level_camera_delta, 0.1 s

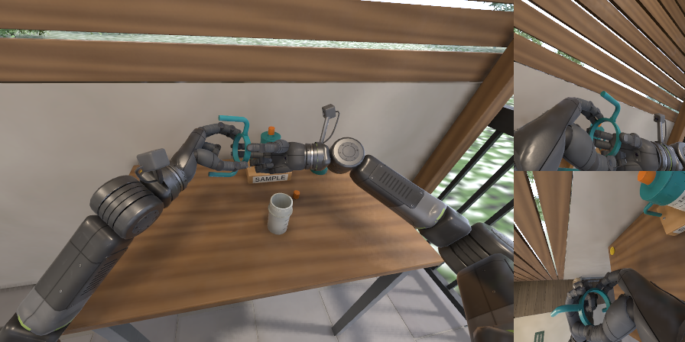R -17 232 369, -87 -27 -42, -50 53 69, 61, tips 15 9 125, 24 84 126, 6 85 125, -10 40 60, -21 39 54. L -31 228 364, 87 28 41, 28 42 -86, 61, tips 15 -7 125, 24 -83 125, 6 -83 125, -10 -42 56, -22 -41 51. Camera 486, 3 62 78, 100 -5 0

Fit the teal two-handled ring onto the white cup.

R500500500500500500485t501516499i499491500m500492499r500501497l500500499 L500500500500500500499t499501500i500499500m500499500r500501500l501500500
